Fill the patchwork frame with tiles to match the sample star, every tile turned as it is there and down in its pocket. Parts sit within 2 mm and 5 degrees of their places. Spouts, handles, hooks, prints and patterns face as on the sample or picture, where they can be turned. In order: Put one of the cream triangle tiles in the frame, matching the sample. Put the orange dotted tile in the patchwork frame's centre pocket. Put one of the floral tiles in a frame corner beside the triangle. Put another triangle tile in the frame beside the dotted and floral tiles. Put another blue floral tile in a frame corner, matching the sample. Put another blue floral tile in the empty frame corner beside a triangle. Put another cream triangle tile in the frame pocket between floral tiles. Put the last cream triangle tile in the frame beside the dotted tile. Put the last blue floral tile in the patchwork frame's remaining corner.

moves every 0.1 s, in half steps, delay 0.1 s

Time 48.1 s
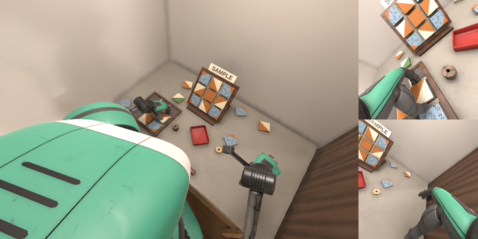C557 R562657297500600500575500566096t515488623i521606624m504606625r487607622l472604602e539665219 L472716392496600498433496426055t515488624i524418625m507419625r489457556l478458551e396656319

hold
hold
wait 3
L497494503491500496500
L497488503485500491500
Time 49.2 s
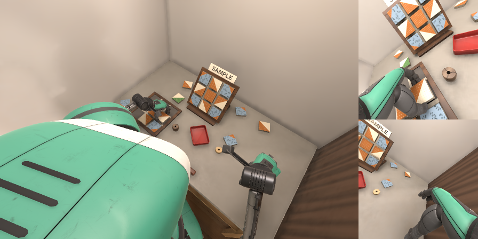C557 R562657297500600500575500566096t515488623i521606624m504606625r487607622l472604602e539665219 L472714392500600490433493426055t515488624i524418625m507418625r489457556l478458551e395655321

L500506500
L500506500
L500504500t502489499
hold
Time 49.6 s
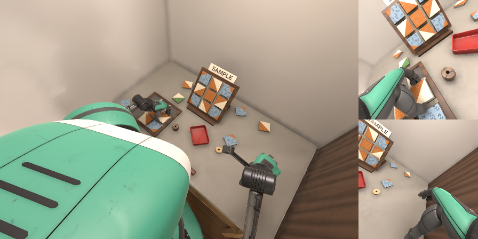C557 R562657297500600500575500566096t515488623i521606624m504606625r487607622l472604602e539665219 L472715392500600490433493426055t515488624i524418625m507418625r489457556l478458551e395655321

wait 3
Lt500490499
hold
hold
L500500498505502505500
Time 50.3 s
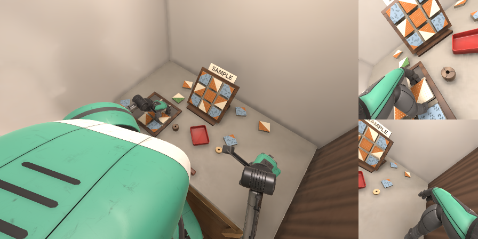C557 R562657297500600500575500566096t515488623i521606624m504606625r487607622l472604602e539665219 L472715392500600491433493426055t516488624i524418625m507418625r489457556l478458551e395655321

L499498496508502508500
L501498498
Lt500493500i500504500m500504500
Lt500498500i500501500m500501500
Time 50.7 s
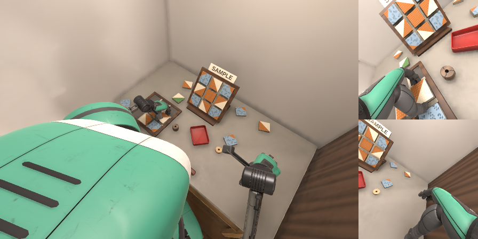C557 R562657297500600500575500566096t515488623i521606624m504606625r487607622l472604602e539665219 L472715391496600494432493427055t516488624i524418625m507418625r489457556l478458551e395655321

L500500502t500501500i500499500m500499500
Lt500502500i500499500
L500498500t500502500i500498500m500499500
L500492500t500503500i500498500m500498500
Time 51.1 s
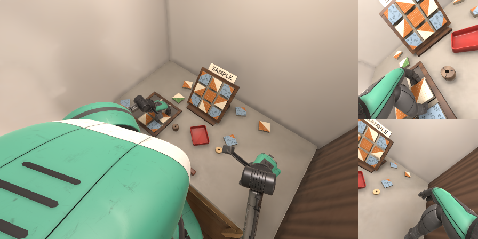C557 R562657297500600500575500566096t515488623i521606624m504606625r487607622l472604602e539665219 L472715392497600494432493427058t516489624i524416625m507416625r489457556l478458551e395655321

L500486500i500498500m500498500
L500478500t500510500i500493500m500493500r500501502l500501501
L500474500t499507500i500494500r500502506l501502505
L500480500r500500505l501501503
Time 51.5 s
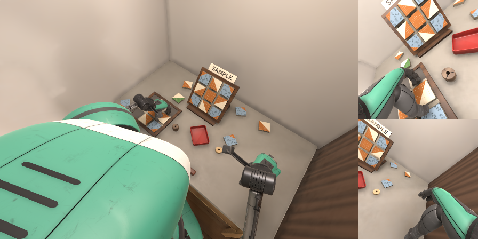C557 R562657297500600500575500566096t515488623i521606624m504606625r487607622l472604602e539665219 L472711392497600494432493427072t516497625i524409625m507410625r490459558l478459553e395654321

Lr500500503l501501505
Lm499499500r500500502l501501504
Lr500500502
L498498500r500500502l500500502
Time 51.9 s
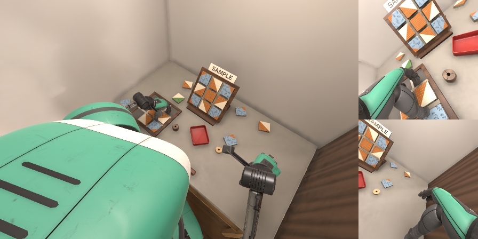C557 R562657297500600500575500566096t515488623i521606624m504606625r487607622l472604602e539665219 L472710392497600494432493427074t515498624i524409625m506409625r490459563l479461558e395654322

L492492502502498501500r500500502l500500501
L485486506502494501500
L467484515502486500500
L447486526502478500500r500501501
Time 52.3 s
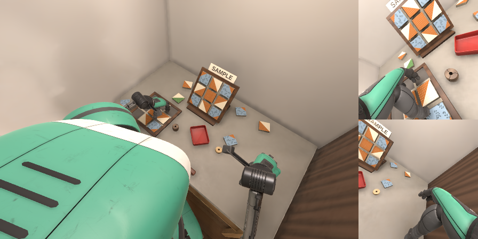C557 R562657297500600500575500566096t515488623i521606624m504606625r487607622l472604602e539665219 L469708394496600495436494423075t515498624i524409625m506408625r490459564l478461559e393654320

L428492534502470500500
L419496539502464501500r500501501
L415498540502462501500
L413498540504464501500
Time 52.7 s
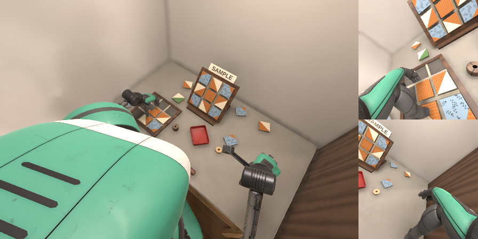C557 R562657297500600500575500566096t515488623i521606624m504606625r487607622l472604602e539665219 L453707401497600496456496410075t515498624i524409625m506408625r490460566l478461559e393654314

L413500540504464499500
L416500542504464499500
L416500542502462500500
L415500540502462501500
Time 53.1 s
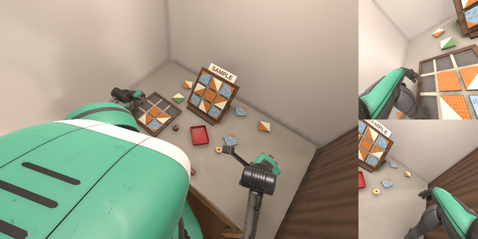C557 R562657297500600500575500566096t515488623i521606624m504606625r487607622l472604602e539665219 L435707410499600498481498402075t515498624i524409625m506408625r490460566l478461559e394655311

L415500540504464501500
L419500539504466499500
L428504534502470500500
L441510527502476501500
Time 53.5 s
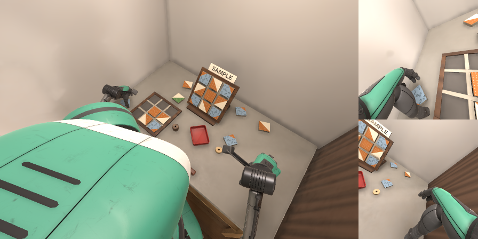C557 R562657297500600500575500566096t515488623i521606624m504606625r487607622l472604602e539665219 L418707417500600500506500400075t515498624i524409625m506408625r490460566l478461559e396657312

L465516517502484501500
L485520508
R500500500
L500504498
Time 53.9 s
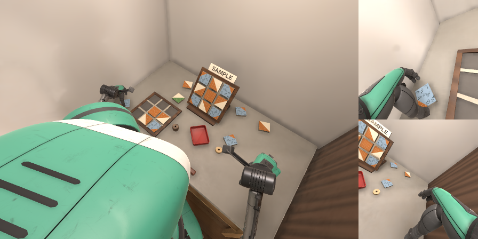C557 R562657297500600500575500566096t515488623i521606624m504606625r487607622l472604602e539665219 L413710420500600501513501401075t515498624i524409625m506408625r490460566l478461559e397658312

hold
L500500500
hold
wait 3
L495512497500502500500
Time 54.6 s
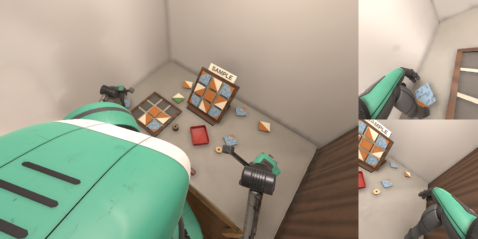C557 R562657297500600500575500566096t515488623i521606624m504606625r487607622l472604602e539665219 L413710420499600501513501401075t515498624i524409625m506408625r490460566l478461559e397658312

L491524496502504500500t500497500i500503500m500503500
L491532498t500492500i500509500m500508500
L496532499500502500500t500496500i500502500m500502500
L498524500500502500500t501481499i499509500m500509499r500500498l501500499
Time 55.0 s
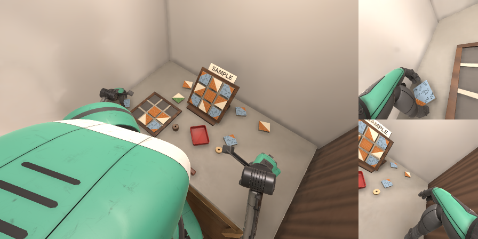C557 R562657297500600500575500566096t515488623i521606624m504606625r487607622l472604602e539665219 L412716419500600501511501401064t515493624i524414625m506414625r490460566l478461559e398659312

L500514500t500497500i500504500m500504500r500500501l501500500
Lt500498500i500504500m500505500r500500501
Lt500488499i500506500m500506500r500500499
Lt502472495i499512499m500511498r500500497l500500497
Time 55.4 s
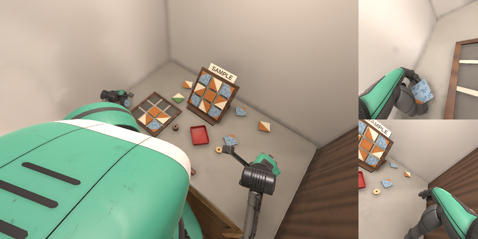C557 R562657297500600500575500566096t515488623i521606624m504606625r487607622l472604602e539665219 L412718419500600501510501401056t515488624i524418625m506418625r490460566l479461559e398659312

Lt502466492i499515498m500513497
Lt502473495i499512499m500511498r500500497
Lt502478496r500500497l501499498
Lt501485498i499508499m500508499l501499498
L500488500t501490499i499506500m500505499r500500497l500499498
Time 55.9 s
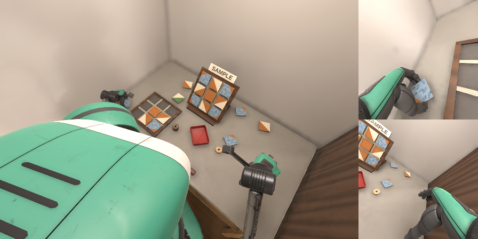C557 R562657297500600500575500566096t515488623i521606624m504606625r487607622l472604602e539665219 L412718419500600501510502401054t515486624i524418625m506418625r490460561l479460555e398659312

L500472500t501492499i500505499m500504499l500500498
L501448498500502500500t501494500i500504500m500503500r500499498l500500498e479482499
L508434492500508500500t500495500i500503500m500502500l500499499
L518448483500520500500t500493500m500503500r500498500
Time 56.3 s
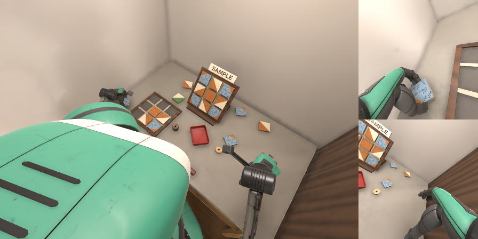C557 R562657297500600500575500566096t515488623i521606624m504606625r487607622l472604602e539665219 L412711419500600502509502400056t516488625i524418625m506417625r490460559l479460553e394656311

L529476474500532500500t501489499i499505500m500505499r500499500
L534494471500538500500t501484498i499508500m500507499r500499499
L536498470500538500500t501484498r500499498l500500499
L536500472500538498500t501485498
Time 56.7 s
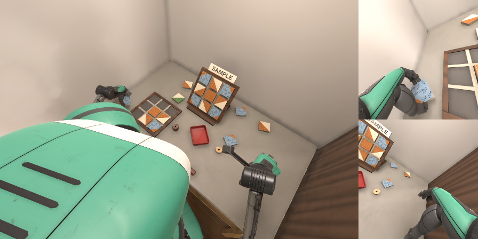C557 R562657297500600500575500566096t515488623i521606624m504606625r487607622l472604602e539665219 L418706414500600502487502401055t516487625i524417626m506417625r490458558l478459553e389651308

L536500470500538498500t501487498i499507499e488486493
L536500470500538500500t501488499m500506499l500499499e500500490
L536500470500538500500t500490499i500506499m500505499r499499499e508508490
L534500473500538500500t500490499i500505500e508508492
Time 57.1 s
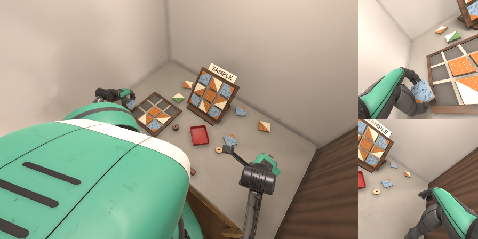C557 R562657297500600500575500566096t515488623i521606624m504606625r487607622l472604602e539665219 L425706408500600501460501408055t516487624i523418625m506418625r490457557l478458551e388650306

L534504473500538500500t500491499m500504499e501500498
L531512476500534498500
L524518480500526498500l501501500
L516522488500516500500t501489499
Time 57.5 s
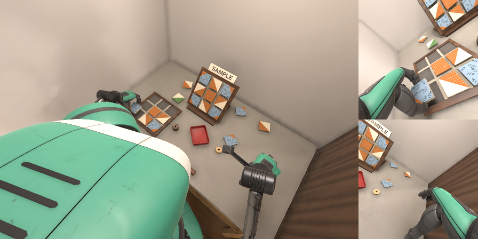C557 R562657297500600500575500566096t515488623i521606624m504606625r487607622l472604602e538665219 L432707402501600501438502422055t515488624i524418626m506418625r489457556l478458551e388649306

L507522494500508500500t501488499m500505499
L503516497i499506499
Lt501488499
hold
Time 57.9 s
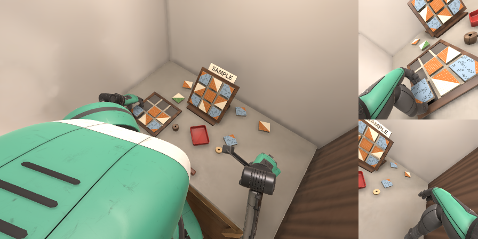C557 R562657297500600500575500566096t515488623i521606624m504606625r487607622l472604602e538665219 L434711401501600501434502425055t516487624i524418625m506418625r489457556l478459551e389650306

Lt501489499i500505500
hold
Lt501490499
hold
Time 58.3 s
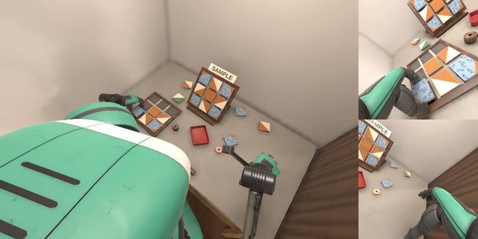C557 R562657297500600500575500566096t515488623i521606624m504606625r487607622l472604602e538665219 L434711401501600501434502425055t516487624i524417625m507418625r489457556l478459551e389650306

Lt500490499
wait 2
L500504500499502502500
L500508498497504503500
L500514498
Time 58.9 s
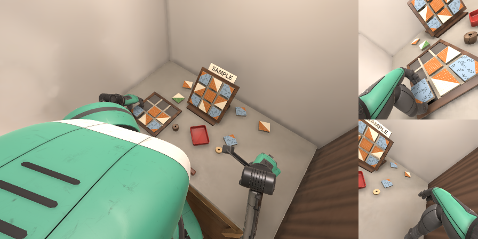C557 R562657297500600500575500566096t515488623i521606624m504606625r487607622l472604602e538665219 L434712401500600500433500426055t516487624i524418625m507418625r489457556l478459551e388649307

L500518500
L500516500
L500508500
hold
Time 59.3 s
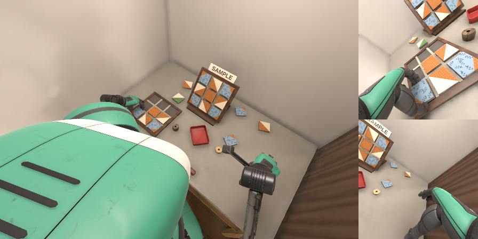C557 R562657297500600500575500566096t515488623i521606624m504606625r487607622l472604602e538665219 L434715401500600499432500426055t516487624i524418625m507418625r489457556l478459551e389650308

L500500500
hold
hold
hold
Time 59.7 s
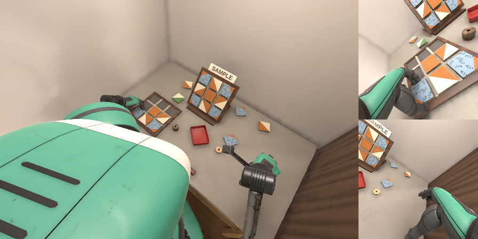C557 R562657297500600500575500566096t515488623i521606624m504606625r487607622l472604602e538665219 L434715401500600499433500426055t516488624i524417625m507417625r489457556l478459551e389650308

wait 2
Lt500495500i500503500m500502500
L500498498500498500500t500501500i500501500m500501500
Li500499500m500499500
L500498498t500501500i500498500m500498500
L500494500t500502500i500497500m500498500
L502490500t500503500i500497500m500497500
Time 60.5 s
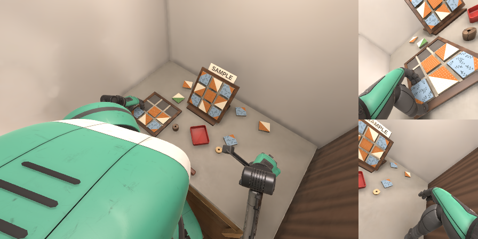C557 R562657297500600500575500566096t515488623i521606624m504606625r487607622l472604602e538665219 L434715401500600499433500426059t516490624i524415625m507415625r489457556l478459551e389650307

L504480499t500508500i500493500m500492500r500502503l500500502
L510470498500502500500m500494500r500501503l500501503
L533466490500506500500i500497500r500502507l501502506
L561470479500510500500
